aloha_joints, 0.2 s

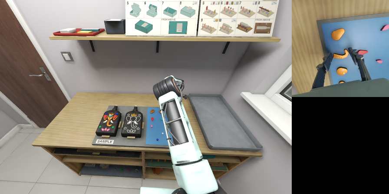R joints -16 68 -41 66 44 61 53, 660 -52 42, 0 1 -100, -98 -17 0, 65. Torso joints 387. Base. Camera 5 139 733, 77 4 -64, 5 -100 0
[-0.271, 1.189, -0.708, 1.147, 0.771, 1.064, 0.917, 0.47, 0.387, 0.000, 0.000, 0.000]

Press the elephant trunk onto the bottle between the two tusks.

[-0.271, 1.188, -0.708, 1.147, 0.771, 1.065, 0.918, 0.41, 0.387, 0.000, 0.000, 0.000]
